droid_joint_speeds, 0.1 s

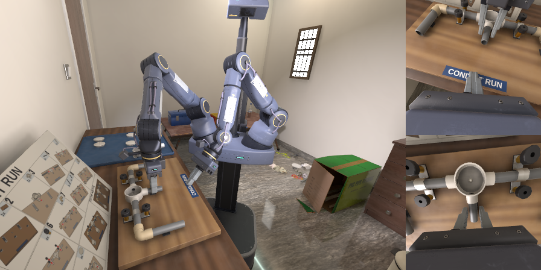R joints 12 44 12 89 -37 54 -106, 524 -246 47, 0 0 -100, -80 -60 0, 26. L joints -64 63 -32 114 -26 -25 34, 443 -130 35, 51 -47 -72, -67 -74 1, 0. Torso joints 533. Base. Camera 1032 40 478, -91 -19 -36, -22 97 4

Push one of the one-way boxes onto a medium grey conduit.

[-0.02, -0.33, 0.03, 0.08, 0.16, 0.22, 0.14, 0.40, 0.00, 0.00, 0.00, 0.00, 0.00, 0.00, 0.00, 1.00, 0.000, 0.000, 0.000, 0.00]
